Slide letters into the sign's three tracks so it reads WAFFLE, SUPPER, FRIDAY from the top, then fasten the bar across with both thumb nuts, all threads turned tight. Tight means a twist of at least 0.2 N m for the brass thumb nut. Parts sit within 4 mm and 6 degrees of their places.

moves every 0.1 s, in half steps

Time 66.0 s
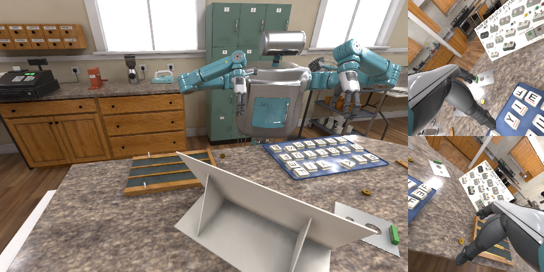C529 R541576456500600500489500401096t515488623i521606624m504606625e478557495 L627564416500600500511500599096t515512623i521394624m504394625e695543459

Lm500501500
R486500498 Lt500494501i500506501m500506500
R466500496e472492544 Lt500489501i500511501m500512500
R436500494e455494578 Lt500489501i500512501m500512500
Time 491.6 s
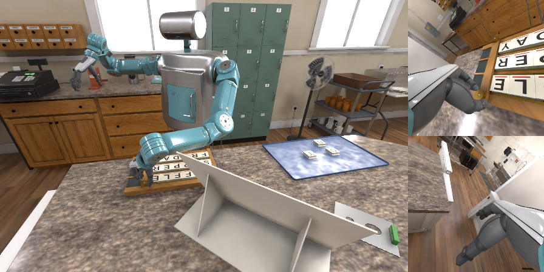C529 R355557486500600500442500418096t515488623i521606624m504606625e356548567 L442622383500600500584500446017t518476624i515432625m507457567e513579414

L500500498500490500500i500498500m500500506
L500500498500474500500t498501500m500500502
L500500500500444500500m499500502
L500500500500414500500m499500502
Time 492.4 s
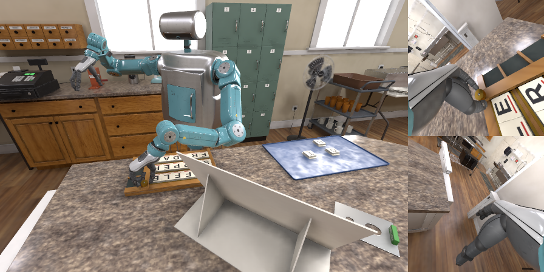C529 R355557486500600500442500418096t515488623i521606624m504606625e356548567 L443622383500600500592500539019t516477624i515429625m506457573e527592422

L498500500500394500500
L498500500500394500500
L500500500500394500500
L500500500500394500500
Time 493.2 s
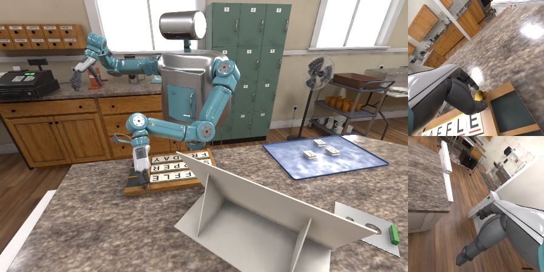C529 R355557486500600500442500418096t515488623i521606624m504606625e356548567 L442622383499600500452499588019t516477624i515429625m506457574e497596436

L500498500500400498500t499498500i500502500e396446526
L500500500500404498500t500489498i501511498m500500499e394432531
L499502506503422496500t500497500i500504500m500500501e416428519
L497502508501446496500t501503501i500502501
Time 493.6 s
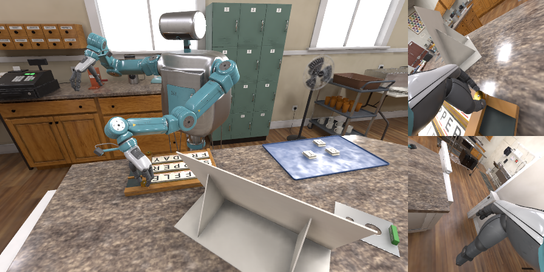C529 R355557487500600500442500418096t515488623i521606624m504606625e356548567 L442622383499600500411499546012t514473623i516436624m506457573e476583441

L499502504500480498500t501502501i500497501
L500500502500514500500t502484496i502515495m500499498
L500500500500548500500t503468489i505529488m500500497e539554506
L500498498500578500500t499499500i499500500m500500501e577572488
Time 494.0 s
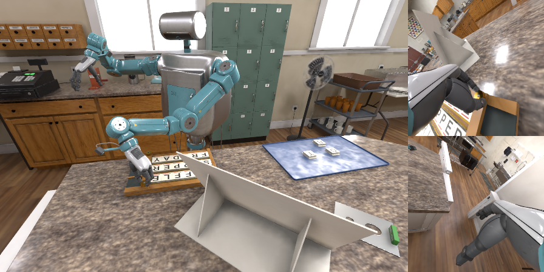C529 R355557487500600500442500418096t515488623i521606624m504606625e356548567 L442622383500600500418500558009t516471624i515438624m506457572e478584441

L500498500500596500500t500488497i502511497m500500499e606568469
L500500502500604500500t501475491i504522491m500500497e611554468
L501502504502604498500t502469488i505527488
L502502502502602500500t501473490i504524490m500500497
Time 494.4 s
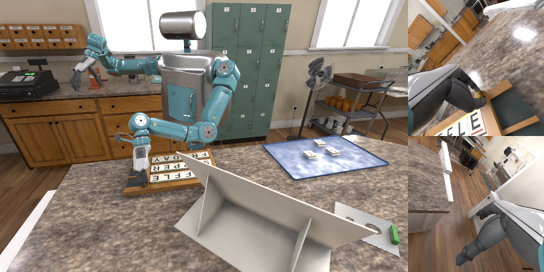C529 R355557486500600500442500418096t515488623i521606624m504606625e356548567 L442622383500600500479500598008t517470624i517438624m506457570e499596435

L502502500502602500500t500475491i504523491m500500497
L502502500500604500500t502477492i499521491m500500497
L500502498500604500500t507477492i495521491m500500497
L504502499502602500500t507478493i501520492m500500497
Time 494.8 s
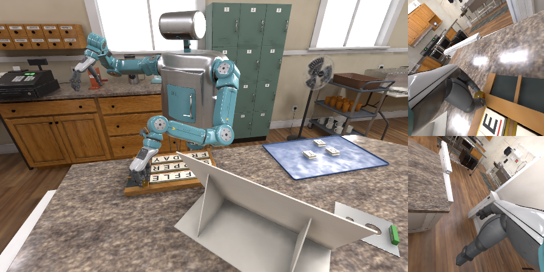C529 R355557486500600500442500418096t515488623i521606624m504606625e356548567 L442622383501600499544500590009t514471624i516438624m506457566e517599430

L506502499502602500500t504480494i503517494m500500497
L504502499502602500500t501484495i503515495m500499498
L502502498502602500500t499487496i502513496
L502502498502602500500t498489497i501512496m500499499
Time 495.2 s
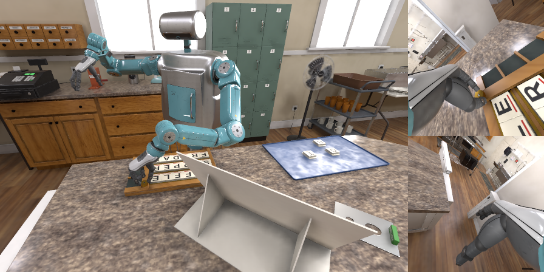C529 R355557487500600500442500418096t515488623i521606624m504606625e356548567 L442622384501600499594499535009t518470624i516437625m506456563e526592422

L503502496502602500500t498490497
L503502496502602500500i501511497
L501500496502590502500t499495499i501505499
L501500496502572502500t500501500i501500500
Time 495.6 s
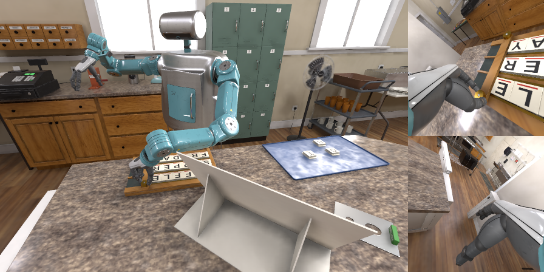C529 R355557487500600500442500418096t515488623i521606624m504606625e356548567 L442622384500600500594500465010t518471624i515436625m506455563e519583415

L501500496500538500500i500499500
L500500498500502500500t500502500i500499500
L500500500500460498500t500502500i500499500
L500500500500422498500t500503500i500497500
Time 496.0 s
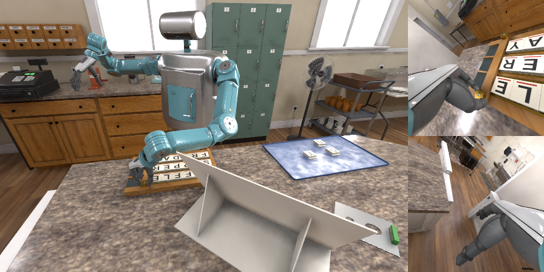C529 R355557486500600500442500418096t515488623i521606624m504606625e356548567 L442622383501600500595499468014t518473624i515434625m506455563e517582415

L502500500500400500500t500503500i500497500e562550530
L500500500500394502500m500501502
L500498500500394502500t499502500m500501504
L500500500500396502500t498501500i500499500m500500506
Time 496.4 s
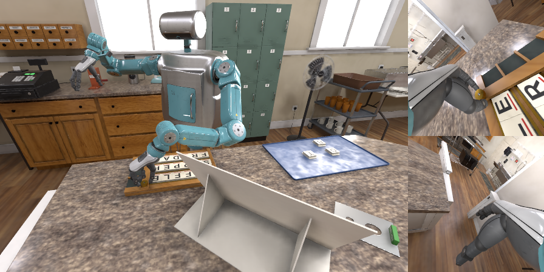C529 R355557486500600500442500418096t515488623i521606624m504606625e357547567 L443622383500600500590500543017t517476624i515431625m506456566e527591421

L498500500500396500500i500499500m500500506
L498500500500394500500m500500506
L498500500500394500500t499501500i500499500m500500502
L500500500500394500500m500500502
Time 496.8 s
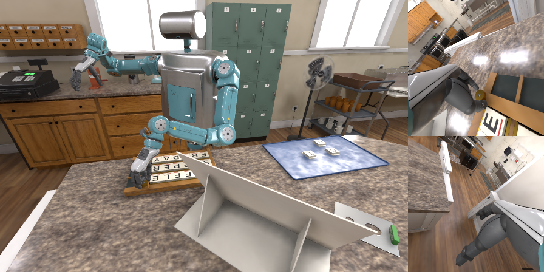C529 R355557486500600500442500418096t515488623i521606624m504606625e357547567 L442622383499600500534500594018t516476624i515430625m507456571e519598429

L500500502500394498500m500500502
L498502502501394496500
L498502502501394496500m500500502
L498500502500394498500e401458512
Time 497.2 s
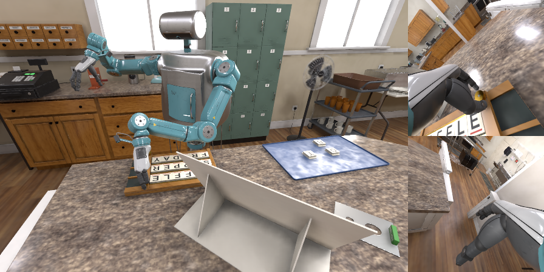C529 R355557486500600500442500418096t515488623i521606624m504606625e356547567 L442622383499600500457499590019t516477624i515429625m507457574e498596435

L500498500500398498500t500499500i500501500e395450523
L500498498500402498500t500492499i500508499m500500499e389438536
L499502506500416498500t500497500i500503500m499500500e406430527
L497502508501440496500t500502500i500504500
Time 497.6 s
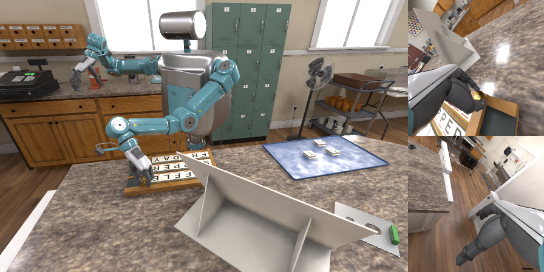C529 R355557487500600500442500418096t515488623i521606624m504606625e356548567 L442622383499600500410499544013t515474624i516434625m506457574e477584441

L499502504500468498500t500498500i500503500
L500500500500502500500t501484496i502516495m500500498
L500500500500538500500t500501500i499500500m501500500
L500498500500572500500t500496499i500505499e563572500
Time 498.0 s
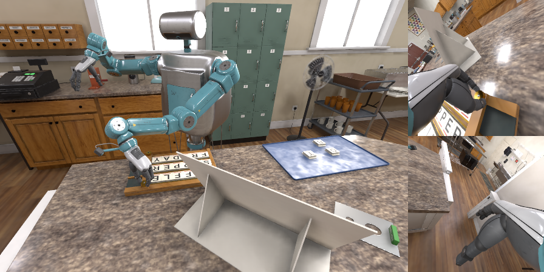C529 R355557486500600500442500418096t515488623i521606624m504606625e357548567 L442622383500600500416500553012t516473624i515436625m506457573e476583441

L500498500500592500500t501483495i503518494m500500498e600574472
L499504504500602498500t503470489i506529487m500500497e611560464
L501504504502604498500t502470488i505528487m500500497
L503504505502602498500t500472490i505526489m500500497
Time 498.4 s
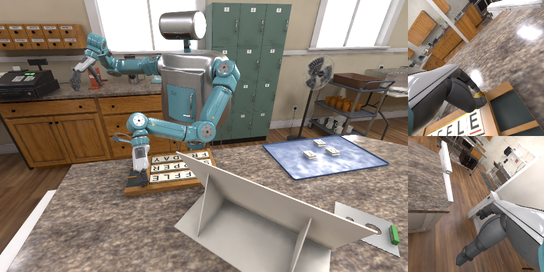C529 R355557486500600500442500418096t515488623i521606624m504606625e356548567 L442622383500600499474501597007t519470623i516439624m507457570e497596435

L504504503502602500500t498476491i504524490m500500497
L504504503502602500500t497479493i503521491m500500497
L506504499502602500500t497484495i501518493m500500497
L507504497502600500500t500487496i499515494m500500497
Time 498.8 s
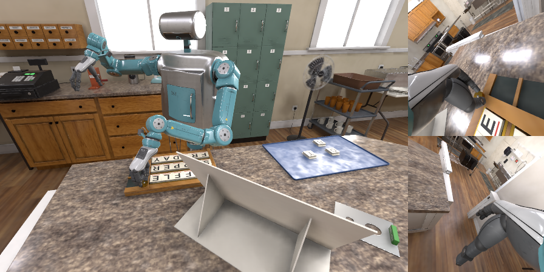C529 R355557487500600500442500418096t515488623i521606624m504606625e356548567 L441622384500600500548500588007t517469623i516438625m507457566e516599431

L509502495502600500500t499489497i502514496m500500497
L507502495502602500500t498490497i501512496
L507504495500602500500t498492498i501511497m500499498
L507502493500600500500t498493498i501510497
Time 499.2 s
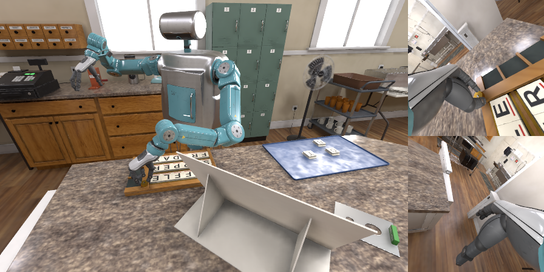C529 R355557487500600500442500418096t515488623i521606624m504606625e356548567 L442622384500600499592500540008t517470624i516438625m507456564e526593423

L506502491502600500500m500499499
L504502490502600500500
L504502490502594500500t498495499i501506498
L502502490500578502500t499499500i500501500
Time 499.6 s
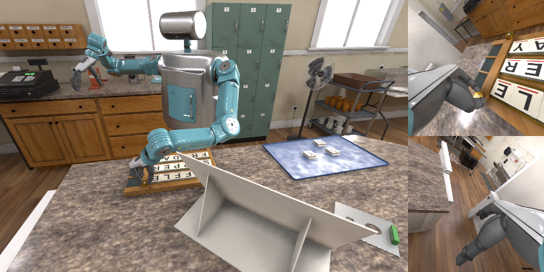C529 R355557487500600500442500418096t515488623i521606624m504606625e356548567 L442622384500600500595500469009t518470624i516438625m507455563e520583416

L501500492500554502500t499501500i500499500
L499500494500526500500i500499500
Lt498502500i500499500
Lt499502500i500499500
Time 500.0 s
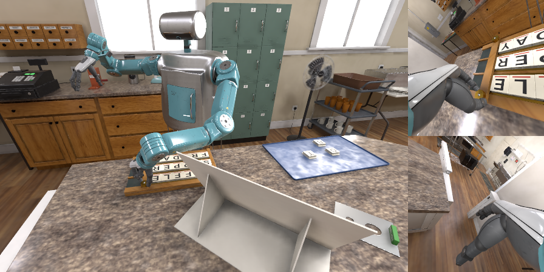C529 R355557486500600500442500418096t515488623i521606624m504606625e356548567 L442622383500600500584500446014t517473624i516434625m507455563e513579414

Lt499503500i500497500
Li500497500
Li500497500m500501502
L500500500500496500500t499501500m500501506
L500500500500486500500m500502507
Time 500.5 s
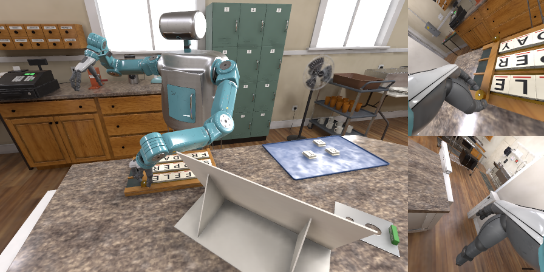C529 R355557486500600500442500418096t515488623i521606624m504606625e356548567 L442622383500600500585500447017t517475624i516431625m507456565e513579414

L502500498500464500500t499501500i500499500m500501507
L502502500500430500500i499499500m500500505
L500502500500406500500
L500500502500398500500e549548532
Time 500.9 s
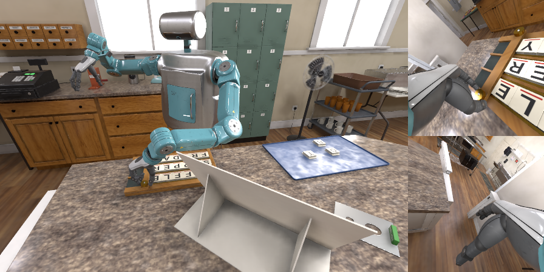C529 R355557486500600500442500418096t515488623i521606624m504606625e356548567 L443623383501600499600499491018t516476624i515430625m507457573e524586417

L500498502500396502500m499499501
L498500500500394502500
L498500500500394502500
L500500500500394500500m500500501
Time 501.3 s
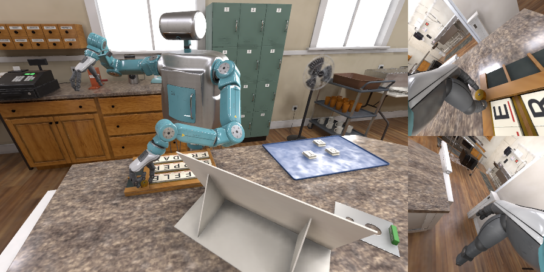C529 R355557486500600500442500418096t515488623i521606624m504606625e356548567 L443622383500600500583500555018t516476624i515430625m506456574e526595425

L500500500500394500500
L498500500500394500500
L498502500500394498500
L498500502500394498500
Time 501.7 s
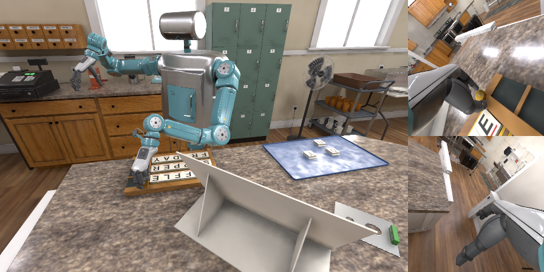C529 R355557486500600500442500418096t515488623i521606624m504606625e356548567 L442622383499600500511500599018t516476624i515430625m506457574e510599432

L500500502500394498500
L500500502500394498500e402460516
L500500500500396498500t499501501i500501500e397448520
L500498498500402498500t500496500i501506499m500500499e389442534
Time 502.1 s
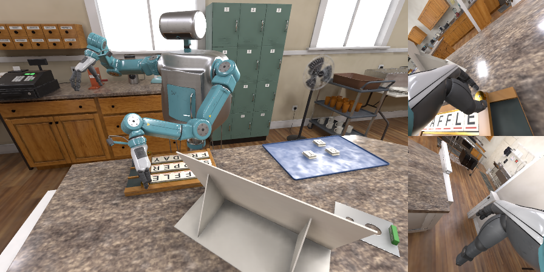C529 R355557486500600500442500418096t515488623i521606624m504606625e356547567 L443622382498600499437500578019t516477624i515430625m506457574e490592437

L499502504503412496500t499499500i500503500m500499500e396430530
L497504508503432496500i500504500m500500501
L497502506500458498500i500503500m500500501
L500500502500492498500t501488497i501510497m500500499
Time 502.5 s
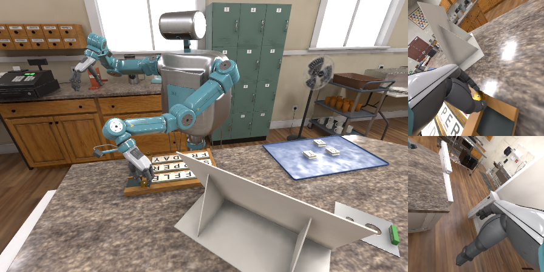C529 R355557486500600500442500418096t515488623i521606624m504606625e356548567 L442622383500600500407500537015t515476624i515434625m506457574e475579440

L500500502500526500500t503474492i504523491m500500497
L500500500500562500500t500499500i500501500m500500501e552566506
L500498500500586500500t500487497i501514496m500500499e588574482
L500500502500598500500t502473490i503526489m500500497e607564467
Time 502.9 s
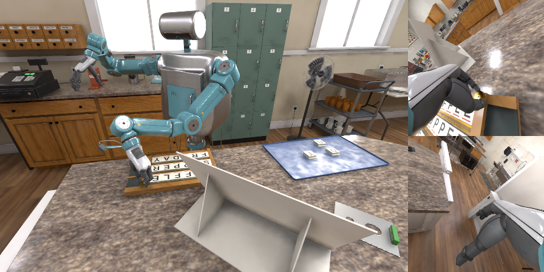C529 R355557487500600500442500418096t515488623i521606624m504606625e356548567 L442622383500600499428500569010t516473624i516438625m506457573e485590439

L501502504502602498500t503467486i506531485
L502502502502602498500t502470488i504526487m500500497e599538478
L504502503502602500500t501472489i502526488m500500497
L508502503502602500500t499477492i504523491m500500497
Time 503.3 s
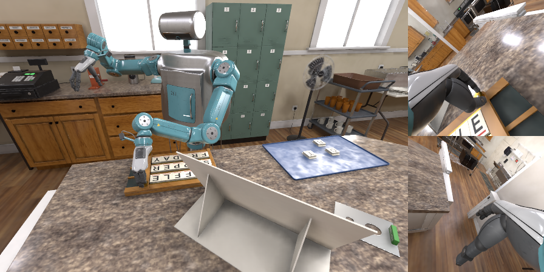C529 R355557486500600500442500418096t515488623i521606624m504606625e356548567 L441622383500600500495500600006t519469623i516439624m506456569e505598433

L508502501500600500500t498481494i503519493m500500497
L506502499500600498500t497485496i503517494m500500497e584490467
L509502497502600498500t495489497i502514495m500500497
L507502497502600500500t495492497i500511496
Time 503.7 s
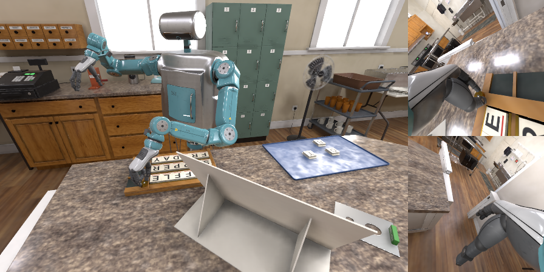C529 R355557487500600500442500418096t515488623i521606624m504606625e356548567 L442622384501600499557500582007t518469624i517438625m506456565e522597427

L507502495502598500500t497494499i500508498
L507502493502582500500t500498500i502503500m500500501
L507500493502560502500t501500500i501500500
L505502493500522502500t500501500i501499500
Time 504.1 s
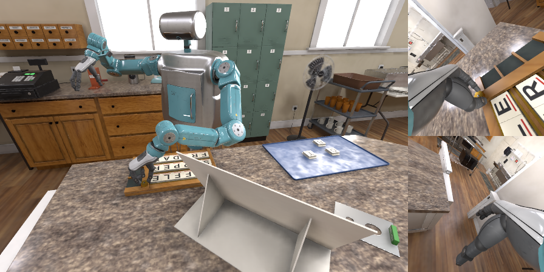C529 R355557487500600500442500418096t515488623i521606624m504606625e356548567 L442622384500600500596500527009t519471624i517437625m506456565e527591421

L503502494500484500500i501499500
L501500496502442498500t499502500i501499500
L500500498500412500500t499504500i500496500m500500502
L500500498500398500500t497505500i498495500m500500505
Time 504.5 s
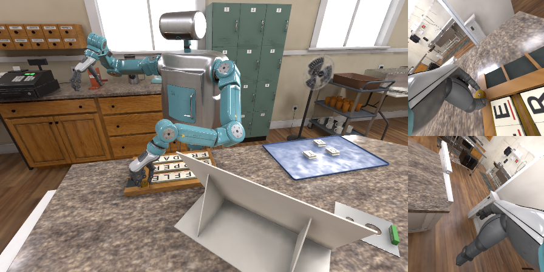C529 R355557486500600500442500418096t515488623i521606624m504606625e356548567 L442622383501600500586499551013t519473624i518434626m506456565e526594424

L500500500500396500500i498495499m500500506
L498500500500394500500i499498500m500500506
L498498500498394500500t499500500i499500500
L498498500498394498500t499500500
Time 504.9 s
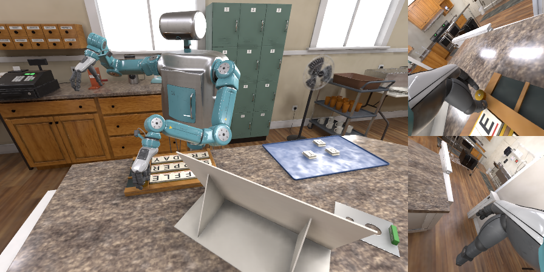C529 R355557486500600500442500418096t515488623i521606624m504606625e356548567 L443622383499600501516500599019t516477624i516429625m506457573e512599431

L498500502500394498500m500500501
L498500502500396498500m500500501
L500498500498396498500t500498500i500502500
L500496498498398498500t500495499i500505499e392444531
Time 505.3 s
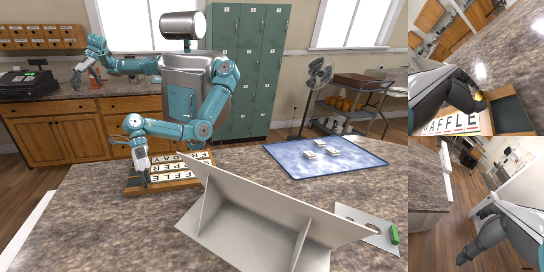C529 R355557486500600500442500418096t515488623i521606624m504606625e356548567 L442622383499600500450499587019t515477624i515430625m506457574e491593436

L500498498500404498500t500499500i500502500e391428533
L497504506502426498500t500501500i500504500
L497504506500450498500i500503500e454440498
L500502502500484498500t500498500i500502500
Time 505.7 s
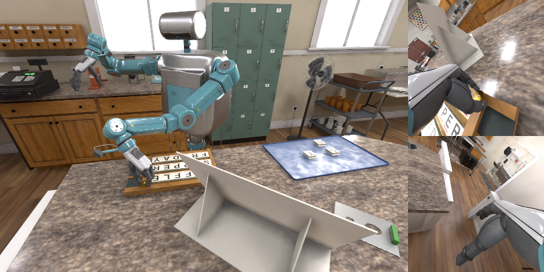C529 R355557486500600500442500418096t515488623i521606624m504606625e356548567 L443622383500600500407500537016t515476624i515434625m506457574e474579440

L498498502500520500500t501486497i502512497m500500499
L500498500500556500500t500497500i500502500m500500501e550564504
L500498498500584500500t500498500i500502500e588578482
L500502502500598500500t501486496i502514495m500500498e609568465
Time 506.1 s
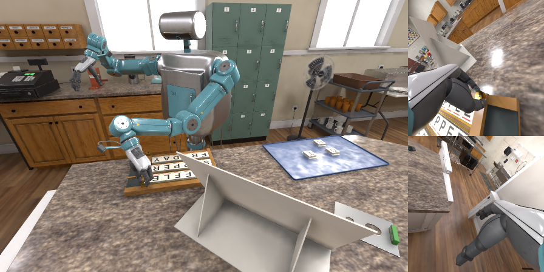C529 R355557487500600500442500418096t515488623i521606624m504606625e356548567 L442622383500600500426500567012t516473624i516436625m506457574e483589439

L501504504500602500500t502474491i504525490
L501504504502602500500t502474490i504525489m500500497e599540478
L502502502502600498500t501475491i504524490m500500497
L502502500502600500500t501476492m500500497
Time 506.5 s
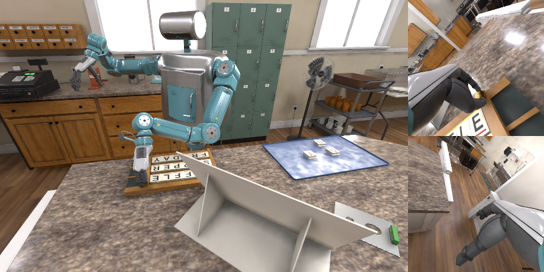C529 R355557487500600500442500418096t515488623i521606624m504606625e356548567 L442622383500600499491501600008t516471623i519438625m507457571e505598434

L502502500502602500500t502477492i501523490m500500497
L502502500502602500500t502479493i501521492m500500497e586492468
L502502500502602500500t502482494i501519493m500500497
L502502500502600500500t501483495i500517494m500500497
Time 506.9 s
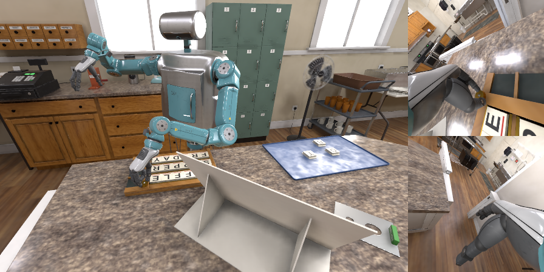C529 R355557487500600500442500418096t515488623i521606624m504606625e356548567 L442622383501600500561500579009t516471624i517438625m507457567e521597427

L504502499502598500500t501487496i501514495
L505502497502586502500t500494499i501506499m500500501
L505502497502568502500t499500500i502500500
L503502496500540502500t499501500i501499500
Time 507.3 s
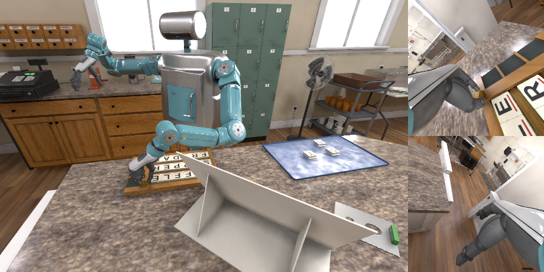C529 R355557487500600500442500418096t515488623i521606624m504606625e356548567 L442622384500600500596500528010t517471624i516436625m507457566e527591421

L501502496500516500500t499502500i500499500
L500500498t499502500i500499500
Lt500504500i501497500
hold
